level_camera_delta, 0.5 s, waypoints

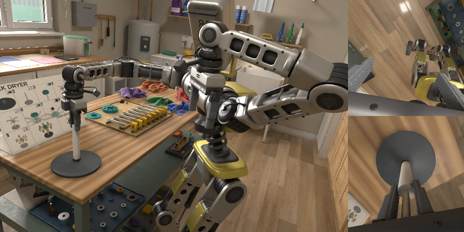R -341 453 910, 0 100 0, 70 0 -72, 25. L 100 243 636, 0 100 0, -29 0 96, 110. Base. Camera 631, 4 37 93, 99 -11 0

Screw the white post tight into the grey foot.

R500500500500556500475 L500500500 B500500500
